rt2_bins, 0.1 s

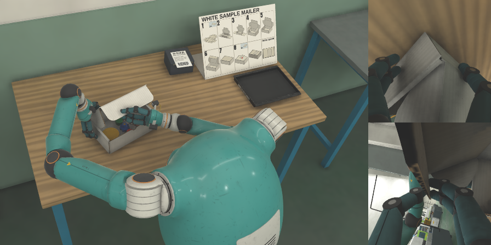R 477 37 984, 60 78 20, 28 2 -96, 0, tips 0 -9 145, 12 5 146, -12 6 146. L 588 103 860, 1 -37 -93, 68 -68 28, 100, tips 0 59 146, 12 -58 146, -12 -58 146. Base. Camera -416 582 2123, 48 -46 -75, -61 -78 10

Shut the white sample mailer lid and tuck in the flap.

0 129 128 126 130 118 127 255 128 128 128 128 128 128 128 128 128 128 128 128 128 128 128 84 128 128 128 128 128 128 128 128 128 128 128 128
